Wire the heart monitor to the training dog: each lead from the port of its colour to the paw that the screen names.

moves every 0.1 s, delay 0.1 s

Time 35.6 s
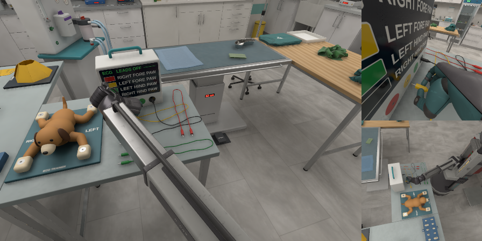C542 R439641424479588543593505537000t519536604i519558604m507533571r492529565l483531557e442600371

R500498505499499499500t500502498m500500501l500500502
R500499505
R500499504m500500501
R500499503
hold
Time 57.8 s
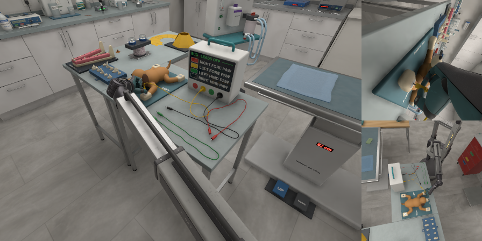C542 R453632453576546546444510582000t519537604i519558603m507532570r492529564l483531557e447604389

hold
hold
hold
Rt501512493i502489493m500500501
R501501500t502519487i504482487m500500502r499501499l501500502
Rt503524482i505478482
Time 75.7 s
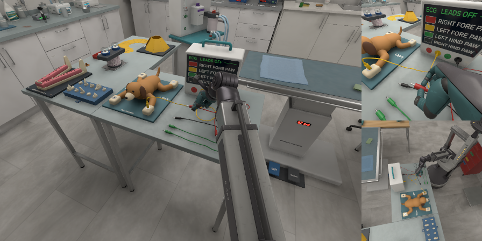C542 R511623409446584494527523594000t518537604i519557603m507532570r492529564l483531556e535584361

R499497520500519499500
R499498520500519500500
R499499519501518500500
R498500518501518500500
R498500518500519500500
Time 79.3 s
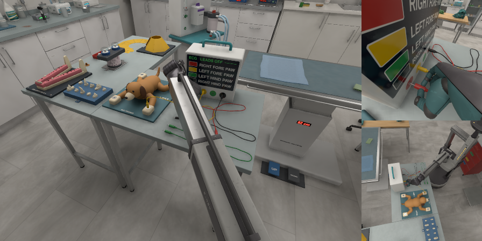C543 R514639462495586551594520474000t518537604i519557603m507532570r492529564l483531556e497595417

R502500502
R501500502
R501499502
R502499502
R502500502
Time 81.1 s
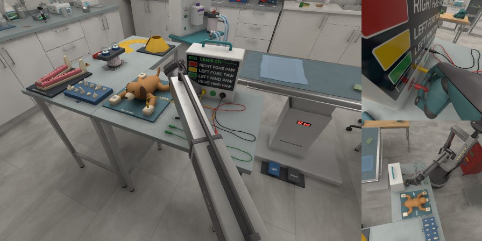C543 R515639463495586551594520474000t517537604i520556603m507532571r492529565l483531557e497595419

R502500504m500500499
R502500505t504525480
R503501506r499500498l501500500
R504501509
R504500510
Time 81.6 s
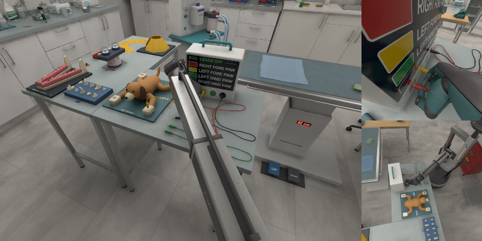C542 R514639461496586551594520473000t516537605i519556603m507532570r492529564l483531557e496595416

R504500511
R505500512
R505501511
R504501509i506477479
R502501503
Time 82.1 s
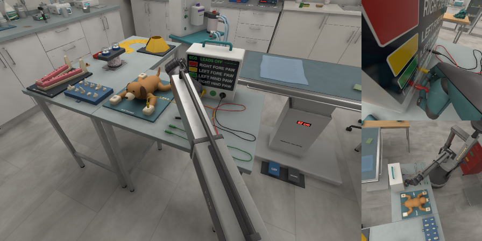C542 R515638464496586551594520473000t514538604i519557604m507532570r492529564l483531556e497594419

R500501498
R500501497
Rt506524481i506478481
R501500499500500500500t505522483i505480483
Rt504517487i504483487m500500499r500500497l500500499
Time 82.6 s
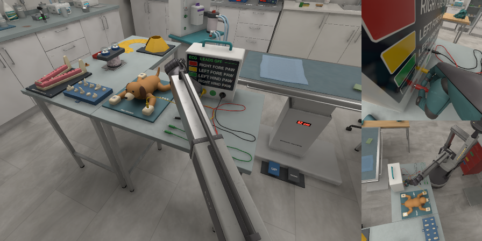C543 R516639466496586551594520474000t516538605i519556604m507532570r492529564l483531556e498595421

Rt504513491i503487491
Rr500500498
Rt503510494i502490494
Rt501504498i501497498r500500501
Rt499500500i500501500
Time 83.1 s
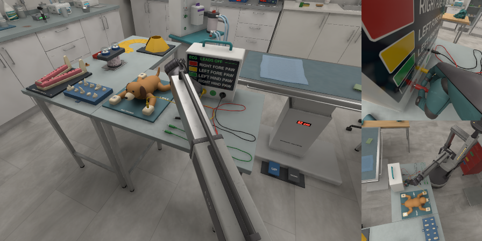C543 R516639466496586551594520474000t516537605i520557604m507532569r492529562l482531555e498595421

Rt500499500
hold
Rt500499499i499500500
Rt500497500i499503501
Rt500493499i498508501m500500505r500500503l500500502
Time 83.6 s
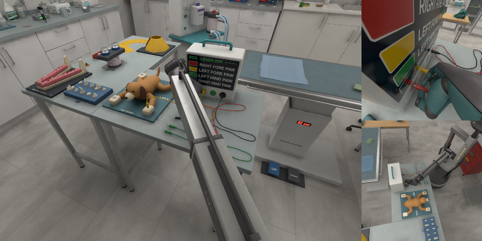C543 R516639466496586551594520474000t516535605i519559604m507532569r492529563l483531555e498595421

Rt501493500i498509501m500501506l500500509
Rt501497499i499505500m500502512r499501509l500499509
Rt502500500i500501500m500502507r499501507l500501507
R500501497i500498500l500501504
R498501494500501500500t501501500m500501503r500501503
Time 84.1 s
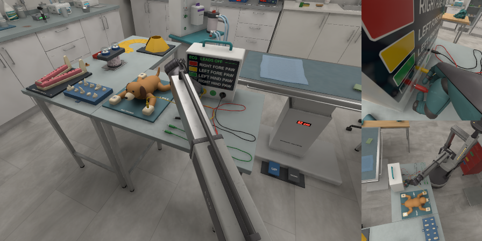C543 R515639466496586551594520474005t517530604i518566605m507534580r492529573l482531565e498595421

R497501492r500501503l500501502
R497502492501501500500m500501503r500501503l500501502
R497502492501501500500m500501503r500501504l500501505
R497502492501502500500m499501503
R499501495500501500500m499501503
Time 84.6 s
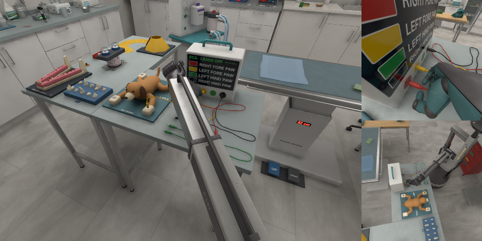C543 R514640461497585553594520472005t518531604i518565605m507535584r492531578l482532569e496596416

Rm500501503
Rm500501502
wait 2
R501499503
R502499505
R503500506
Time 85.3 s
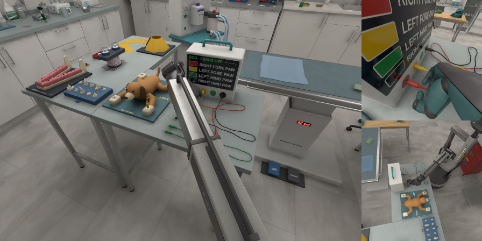C543 R514640461497585552594520472005t518531604i518565605m506536587r492531579l482532570e496596417

R503500506
R502500507
R502500507
R503500506
R503499506
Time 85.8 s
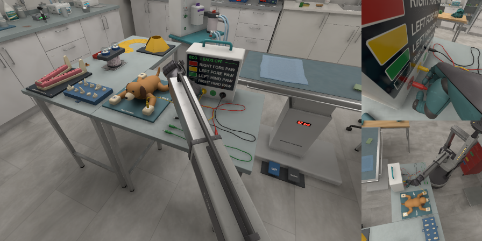C543 R515640465497585552594520472005t518531604i518565605m506536587r492531579l482532570e497596420

hold
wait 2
Rt500502500i500498500
Rt500505500i501495499
Ri501495499
Ri501495499
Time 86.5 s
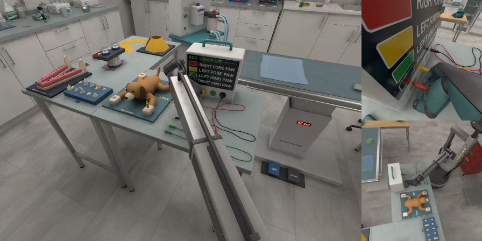C543 R515640466497585552594520472002t518532604i518563605m506536587r492531579l482532570e497596421

Rt500502500i500500499
hold
Rt500499499i500497498r500500499
Rt500503497i501492497m500499496r500499496l501500498
Rt501507495i502489494m500498496l502499496
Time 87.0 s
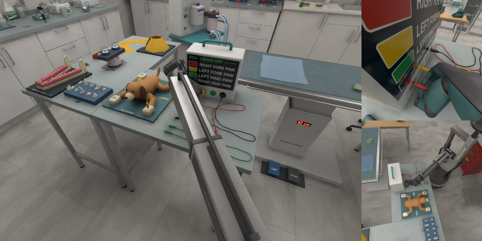C543 R515640466497585552594520472000t518535604i519560604m506536587r492531578l482532570e497596421

Rt501509495i502489494m500498496r500499496
Rt501510495m500498496r500499496l502499496
Ri502490495m500498496r500499496l501499496
Rm500499496r500499496l501499496
Ri502489494m500499496r500499496l501499496
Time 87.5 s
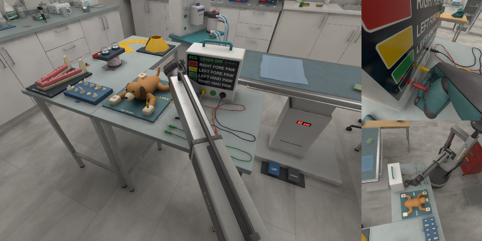C543 R515640466497585552594520472000t518536603i519558603m506534581r492530573l484531564e497596421

Rt501510495m500499496r500499496l501500497
Rt501512493i502486491m500499496r500499496
Rt502520486i501480484m500499496r500500496l500501499
R501499502500500500500t503524482i502477480r500500496l500501499
R501499501t504525481i505477480m501500497l500501499
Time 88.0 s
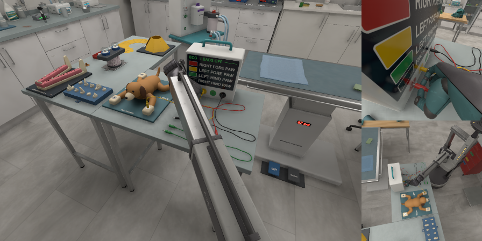C542 R514640462498585552594520471000t518537604i520557604m506532575r492528568l484530559e495596418

Rr500500496l500500499
Rt504525480m500501498l500500499
Rm500501498
hold
hold
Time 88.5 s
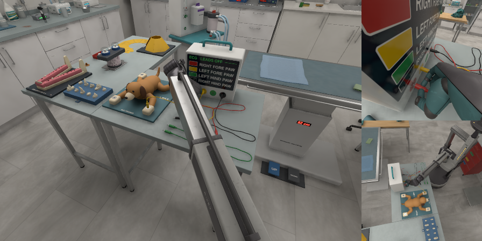C543 R515640466497585552594520472000t517537605i519556603m507533570r492528565l483531557e497596421

R501500501
R501500502
hold
R502500503
hold
R502500504
R502500505
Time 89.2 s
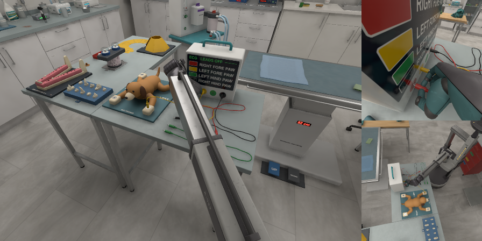C542 R514639463498585552594520471000t517537605i519556603m507533570r492528565l483531557e495595418

R503500507500500500500
R504501510
R505501512
R505501513
R504500511
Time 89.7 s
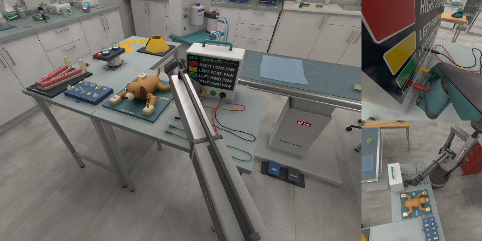C542 R515639465498585553593520471000t515538604i519556603m507533570r492528565l483531557e496595421

R504499508
R503499507
R502500506
R503501505
R504502503
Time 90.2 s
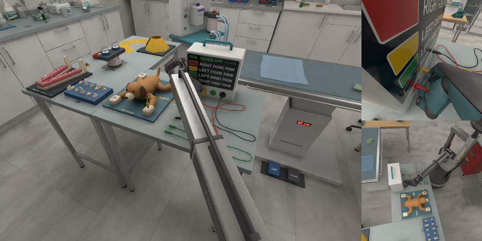C543 R516639470498585553594520471000t515537605i519556603m507533570r492528565l483531557e498596425

R505501502
hold
R504499501500500500500t506526479i506478480r500500498
R503499501
R502500501
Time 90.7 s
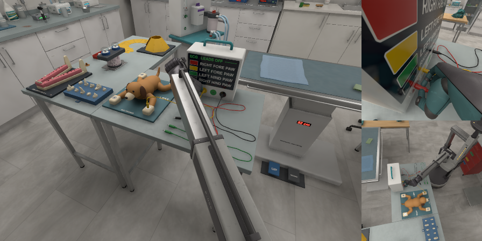C543 R517639470498585553594520471000t516537605i519556603m507533570r492528565l483531557e498596425

R501501500
R500501497
R498501493
R498501493
R499500495
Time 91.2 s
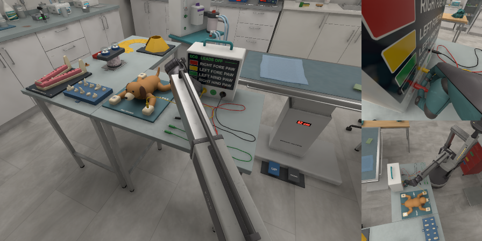C543 R516640469498585553594520472000t518537605i519556603m507533570r492528564l483531557e498596424

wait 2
R500499499
hold
R500499499
hold
R501499500
hold
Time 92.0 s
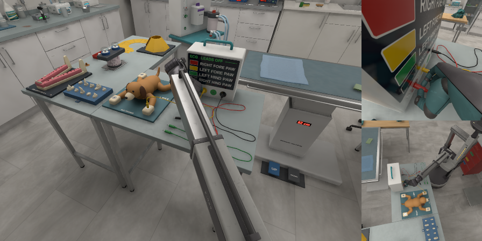C543 R516640469498585552594520471000t518537605i519556603m507533570r492528564l483531557e498596424

hold
R500500499
R501500500
hold
hold
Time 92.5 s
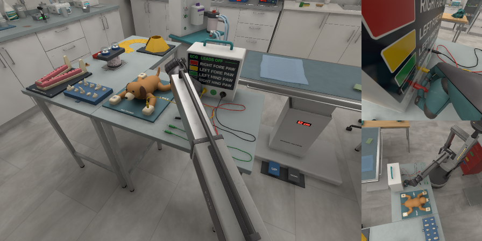C543 R517640469498585553594520471000t518537605i519556603m507533570r492528564l483531557e498596424

hold
Rt503522483i505481485
Rt501509494i502492495r500500499
Rt500499500i500501500r500500499
Rr499500500
Rr499500500
Rt500499499i499500500r500500499
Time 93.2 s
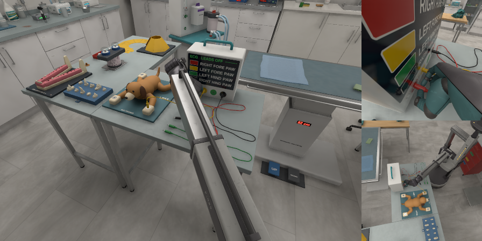C543 R517639469498585553594520471000t518535606i520558604m507533570r492528564l483531557e498596424

Rt500497500i499502500r500500499
Rt500494499i499507501m500500503r500500503l500500502
Rt499491500i498510502m499501510r500501506l500500508
Rt500495500i498510502m499501507l500500506
Rt500499499i499508501m499502510r499502509l500501509
Rm500502507
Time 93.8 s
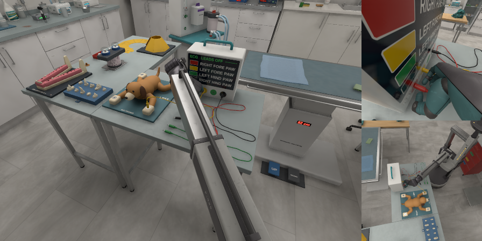C543 R517639469498585553594520472009t517527606i518567605m506534578r492529570l483531562e498596424

R501500500t500502499m500502507r499502506
R500495495501500500500m500501503l500501502
R500490489502499500500i499500500m500501503l500501502
R500482484502497501500i500497500l500501502
R501478482500495502500i500496500
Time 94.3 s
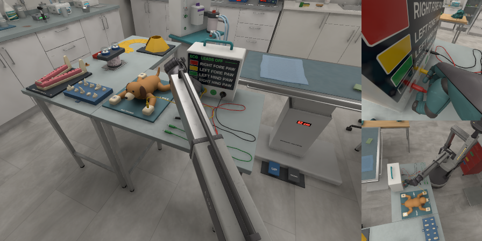C543 R516637466498584554594520473009t517529604i517571605m506536586r491531578l482532568e498592419

R501477480497491504500l500500502
R501479478494487504500i500498500
R501483476493485504500
R500488476493485504500
R500491478493484504500
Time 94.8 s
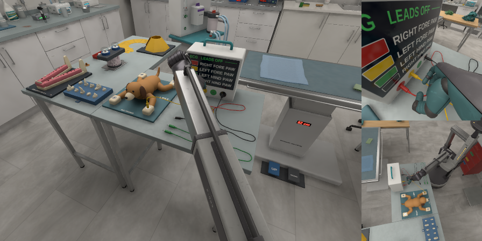C543 R516626454482587545596525490007t517529604i518567605m506536587r491532578l482532570e505581407

R500493479493484503500
R500494479494484503500
R500495479494484503500
R500496478494484503500
R500497478495484503500
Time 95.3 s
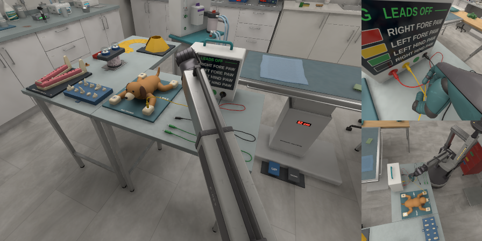C543 R515623442467590527594530516007t517529604i518567605m506536587r491532578l482532570e513576397

R500497478495484503500
R500497478496483503500
R500497476496483503500
R500497474497483503500
R500497473498485502500
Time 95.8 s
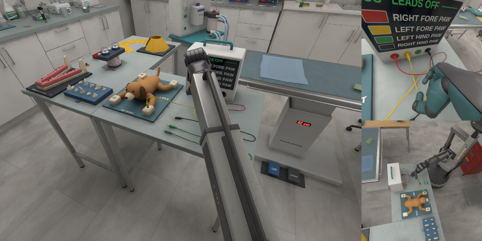C542 R513621425457590508584537540007t517529604i518567605m506536587r491532578l482532570e518574382

R500497473499488502500
R500497482500493501500
R500499493500497501500
hold
hold
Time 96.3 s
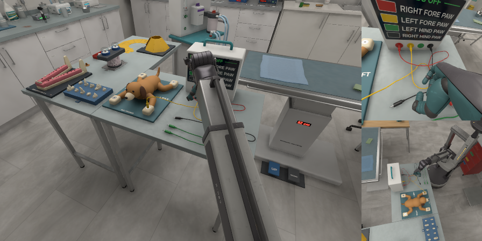C542 R512619415454589501576539552007t517529604i518567605m506536587r491532578l482532570e520573375

hold
R501500501 B498492506
B496477515
B494462524
B492454529
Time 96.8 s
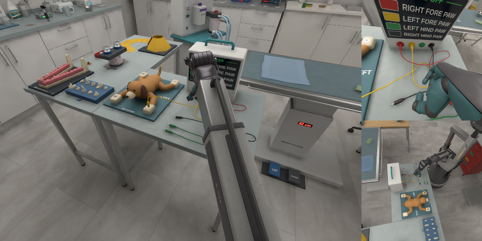C542 R513620415454589500576539552007t517529604i518567605m506536587r491532578l482532570e523573374

B492454529
B494463524
B497478515
B499490507
B500490507
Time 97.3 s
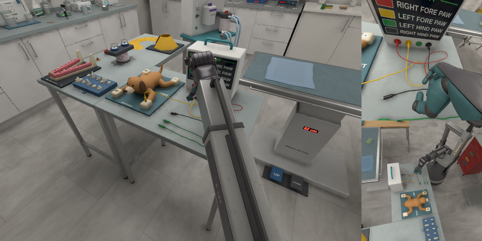C542 R512620416453588501576539551007t517529604i518567605m506536587r491532578l482532570e520574375

B501481513
B502469521
B503459527
B504451533
R501500501 B505444538
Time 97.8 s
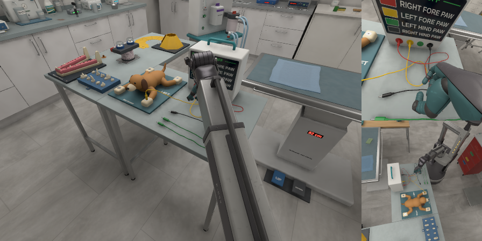C542 R517621415454589501576539552007t517529604i518567605m506536587r491532578l482532570e526575374

B506438542
B506434544
B506432546
B506432546
B506433546
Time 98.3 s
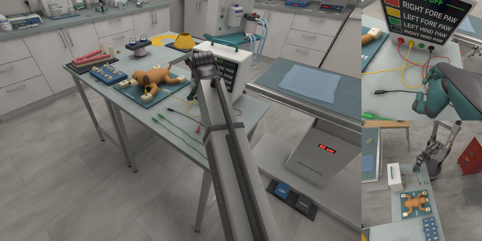C543 R514622411454589500575539554007t517529604i518567605m506536587r491532578l482532570e523576370

B506436544
B505442540
B504449535
B503456530
B503465524
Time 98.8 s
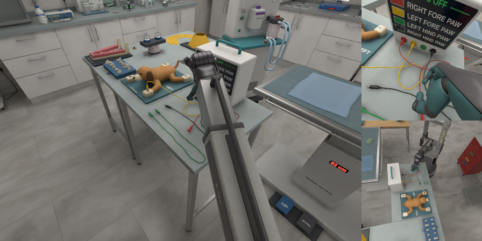C542 R514620415454589500576539552007t517529604i518567605m506536587r491532578l482532570e523574374

B502475517
B501486509
hold
hold
hold
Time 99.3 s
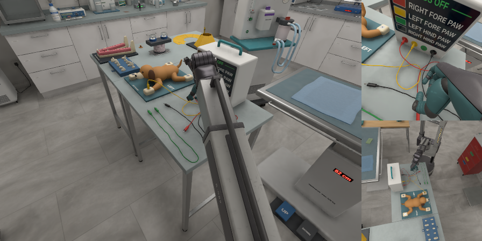C541 R512617417454589501577539551007t517529604i518567605m506536587r491532578l482532570e519571376

hold
hold
R501503498501494501500
R501506495503488502500
R501507493504484502500
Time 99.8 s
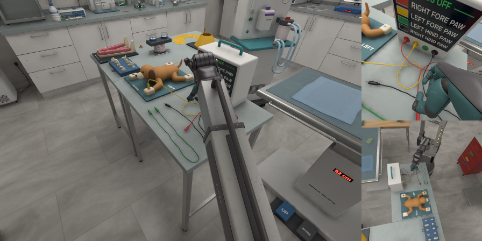C542 R514620410453588499571539558007t517529604i518567605m506536587r491532578l482532570e524574369

R501506493504483503500
R501506494504483503500
R501505494504483503500
R500505495504482503500
R501505496504482503500
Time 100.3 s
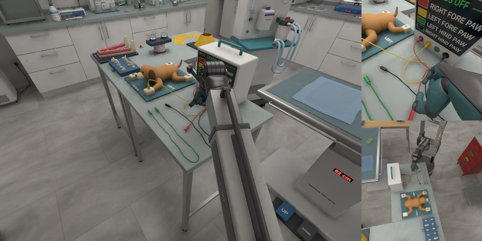C542 R513622407450586490550537578007t517529604i518567605m506536587r491532578l482532570e530578365

R501506496504483503500
R501506496504483503500
R501505496504483503500
R500505496504483503500
R500505496504483502500
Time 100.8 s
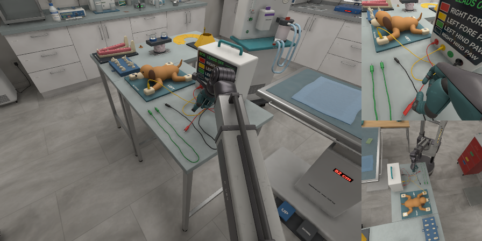C542 R513625404451585481520533592007t517529604i518567605m506536587r491532578l482532570e537582363

R500506497504482502500
R500506497504483503500
R500506497504483503500
R500506497504483503500
R499506498504482503500
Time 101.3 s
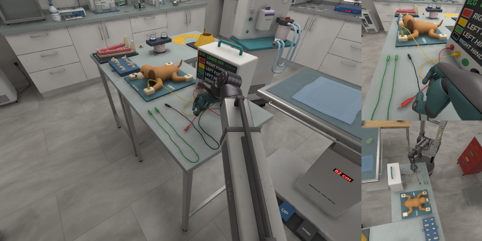C542 R513628402454584472488525596007t517529604i518567605m506536587r491532578l482532570e542586365

R499506498504482503500
R499506498504483503500
R499506498504483503500
R499507498503483502500
R499507498504483502500
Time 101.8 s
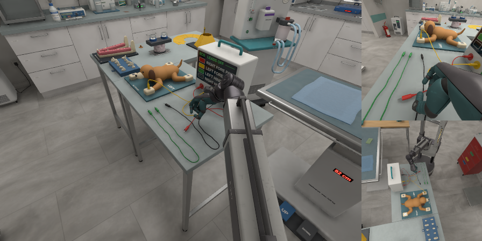C542 R512632400460585464456517588007t517529604i518567605m506536587r491532578l482532570e547591369

R499507497504483503500
R499507497504482503500
R498508498503482503500
R498508498503483503500
R498509497503484502500
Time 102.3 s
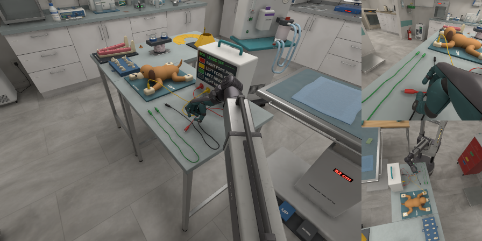C542 R512636398469586459430508571007t517529604i518567605m506536587r491532578l482532570e548596376

R498510497503488502500
R498510497502492501500
R499506498501495501500
hold
R500500500
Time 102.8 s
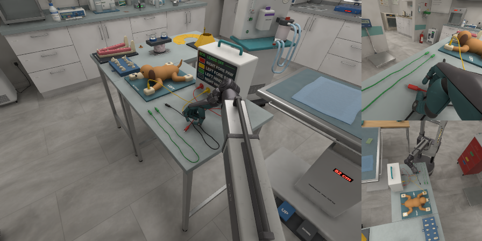C542 R511640396474587457418504557007t517529604i518567605m506536587r491532578l482532570e548600380

hold
hold
R501500501
R498502500
R493505498
R490507496
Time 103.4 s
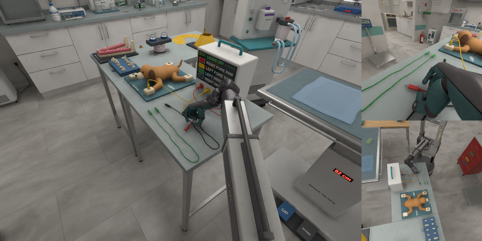C542 R510641396474586457418504558007t517529604i518567605m506536587r491532578l482532570e548601380

R490507493500501499500
R492507493
R495507494500500500500
R498507496
R499507498
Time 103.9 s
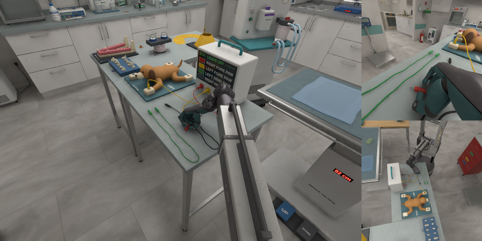C542 R506645392474587457419504558007t517529604i518567605m506536587r491532578l482532570e543604376

R500506500
R500504501
R501503501
hold
hold
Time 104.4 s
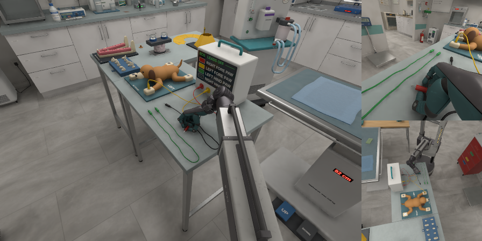C542 R505646392474587458419504558007t517529604i518566604m506536587r491532578l482532570e543606376

hold
Rt500501500i500499501
Rt500504500i500496500
hold
Rt500504500i500496500
R501501500i500496500
